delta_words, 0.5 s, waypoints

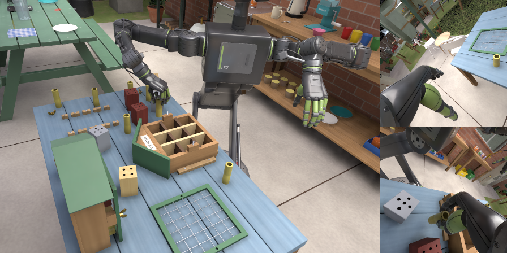R -88 655 1052, 0 100 -1, 100 0 -1, 20, tips 15 30 125, 22 64 125, 4 64 125, -10 40 66, -21 39 60. L 424 504 792, 0 100 0, -3 0 100, 96, tips 15 12 123, 21 -106 124, 4 -106 125, -13 -107 122, -28 -104 102. Base. Camera 771, 5 60 80, 100 -8 0

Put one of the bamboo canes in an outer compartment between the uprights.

R right 5 up 99 near 76 tipaway 0 close 15t501516495i499488496m500497499r500500499l500500499 L right 0 tipaway 0 B500500500
